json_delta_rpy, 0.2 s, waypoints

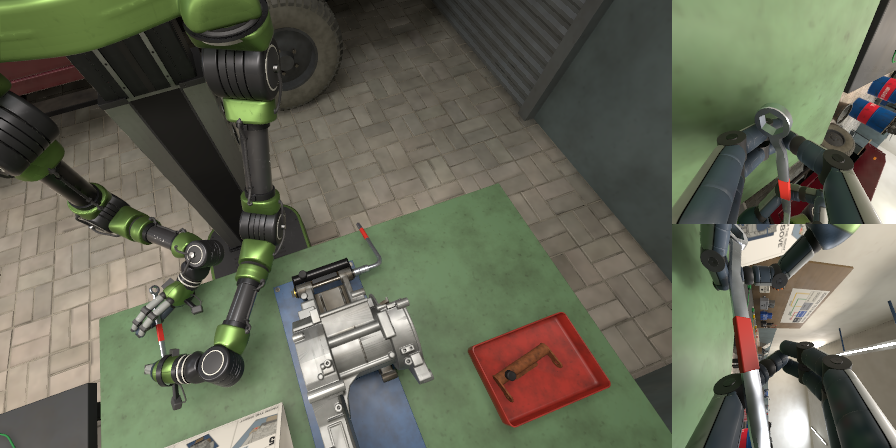R 381 -227 869, 59 -79 18, 2 24 97, 0, tips 0 -4 145, 12 4 146, -12 4 146. L 469 -210 814, -32 -58 -75, -5 -78 62, 0, tips 0 0 142, 12 -2 145, -12 -4 145. Base. Camera 665 229 1682, -43 10 -90, 33 94 -5

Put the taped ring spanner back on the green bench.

{"right": {"position": {"x": 0.8, "y": 2.5, "z": 6.2}, "rotation": {"roll": -4.6, "pitch": 0.5, "yaw": 1.9}, "thumb": {"thumb_x": 0.0, "thumb_y": 2.0, "thumb_z": -1.1}, "index": {"index_x": 0.0, "index_y": -1.8, "index_z": -0.8}, "middle": {"middle_x": 0.0, "middle_y": -1.8, "middle_z": -0.8}}, "left": {"position": {"x": 0.1, "y": -0.7, "z": 6.8}, "rotation": {"roll": -3.8, "pitch": -0.1, "yaw": 0.5}, "thumb": {"thumb_x": 0.0, "thumb_y": -5.6, "thumb_z": -3.0}, "index": {"index_x": 0.0, "index_y": 7.0, "index_z": -3.2}, "middle": {"middle_x": 0.0, "middle_y": 6.0, "middle_z": -2.9}}, "base": {"forward": 0.0, "left": -0.2, "turn_left": 0.0}}
